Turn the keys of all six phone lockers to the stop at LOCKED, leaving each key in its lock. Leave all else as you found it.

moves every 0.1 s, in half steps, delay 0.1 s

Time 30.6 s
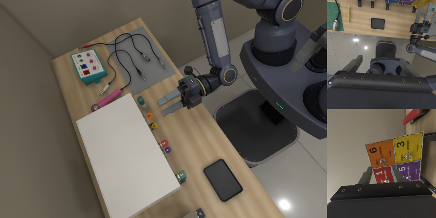C565 R488633314412501452506599490054e519576392 L561576291500600500452500588110e636540290

R554460529e521474517
R537468519
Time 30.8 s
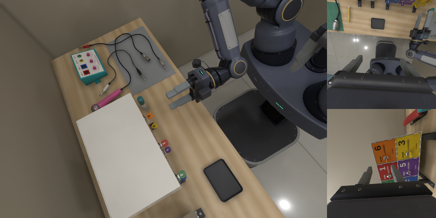C565 R495629318412501452506599490054e521573394 L561576291500600500452500588110e636540290

R520480511
hold
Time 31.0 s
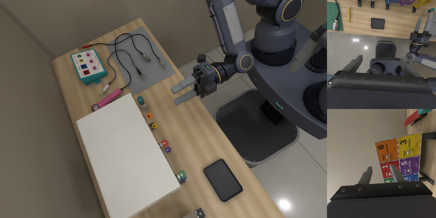C565 R498626320412501452506599490054e523570395 L561576291500600500452500588110e636540290

hold
hold
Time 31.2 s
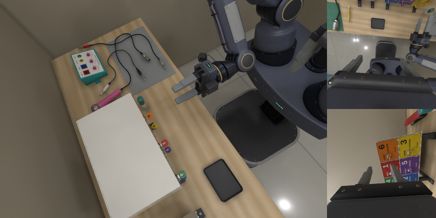C565 R498626320412501452506599490054e523570396 L561576291500600500452500588110e636540290

hold
hold
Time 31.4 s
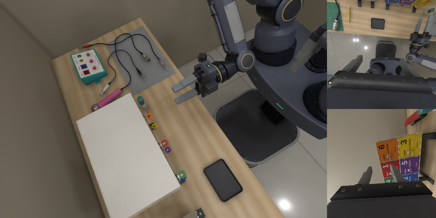C565 R498626320412500452506599490054e523570396 L561576291500600500452500588110e636540290

R502498499
hold
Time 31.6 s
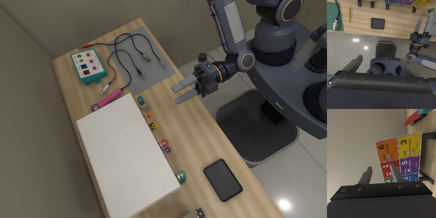C565 R498626320412500452506599490054e523570396 L561576291500600500452500588110e636540290

hold
hold
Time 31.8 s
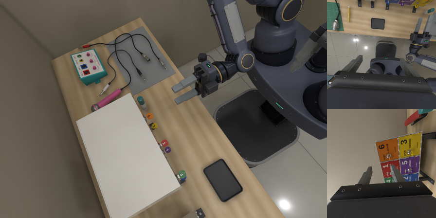C565 R498626320412500452506599490054e523570396 L561576291500600500452500588110e636540290

done
